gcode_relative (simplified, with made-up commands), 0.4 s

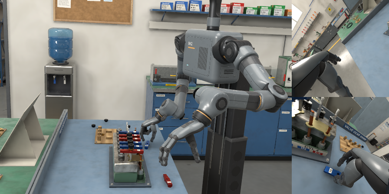R 272 -202 48, 0 1 -100, 73 -68 -1, 16, tips 17 23 124, 25 69 125, 6 44 75, -13 40 66. L 541 540 269, 5 16 -99, -96 26 -1, 96, tips 17 13 122, 29 -106 123, 6 -107 125, -18 -107 121. Base. Camera 1129 1417 719, -44 -87 -23, -89 45 5

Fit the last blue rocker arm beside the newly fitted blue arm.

T1 G91 G1 X-0.1 Y-0.3 Z0.5 A-0.5 B0.3 C-1.2 S16.2
